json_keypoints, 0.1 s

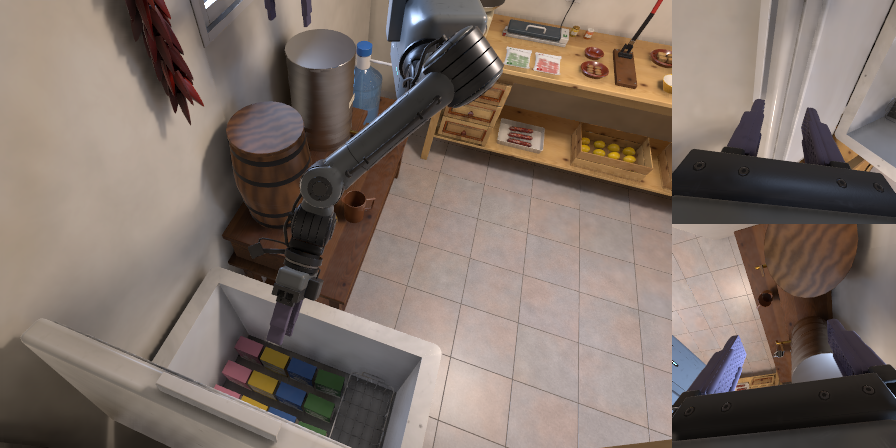R 392 20 1560, -2 4 -100, 92 -38 -3, 94. L 370 816 1396, 29 76 -58, -21 -54 -81, 44. Base. Camera 274 1041 2077, -1 -56 -83, -100 0 1
{"right": {"points": [394.3, 15.0, 1679.4, 339.7, 42.0, 1561.4, 445.1, -1.2, 1557.8]}, "left": {"points": [335.3, 725.0, 1465.5, 363.5, 798.6, 1369.5, 376.8, 833.5, 1421.6]}, "base": [0.0, 0.0, 0.000]}

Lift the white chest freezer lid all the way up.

{"right": {"points": [394.2, 15.1, 1679.5, 339.7, 42.0, 1561.4, 445.2, -1.1, 1557.9]}, "left": {"points": [330.7, 711.5, 1464.6, 358.6, 786.0, 1369.2, 371.7, 820.6, 1421.6]}, "base": [0.1, 0.2, 0.000]}
